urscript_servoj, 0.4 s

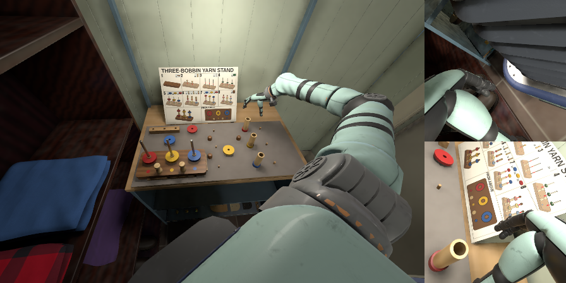R joints 17 87 -28 73 128 -50 -25, 447 -584 958, 0 0 -100, 97 25 0, 81, tips 13 -11 103, 20 89 104, 5 85 105. L joints -16 14 -31 42 -37 3 38, 39 246 467, -25 13 -96, -85 44 28, 81, tips 13 10 103, 18 -89 104, 3 -90 105. Torso joints 312. Base. Head -36 48. Camera 85 -48 1436, 50 -39 -77, -58 -81 3
servoj([0.2909, 1.5220, -0.4861, 1.2784, 2.2331, -0.8668, -0.4415]) # right
rq_move(0) # right
set_thumb([0.013, -0.011, 0.103]) # right
set_index([0.020, 0.089, 0.104]) # right
set_middle([0.005, 0.085, 0.105]) # right
servoj([-0.2783, 0.2467, -0.5473, 0.7303, -0.6450, 0.0598, 0.6635]) # left
rq_move(0) # left
set_thumb([0.013, 0.010, 0.103]) # left
set_index([0.018, -0.089, 0.104]) # left
set_middle([0.003, -0.090, 0.105]) # left
set_torso([0.312])
set_base([0.000, 0.000, 0.0000])
set_head([-0.6205, 0.8365])

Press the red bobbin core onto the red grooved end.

rq_move(59) # right
set_thumb([0.013, 0.003, 0.104]) # right
set_index([0.020, 0.074, 0.105]) # right
set_middle([0.005, 0.077, 0.105]) # right
set_base([0.000, 0.000, 0.0001])
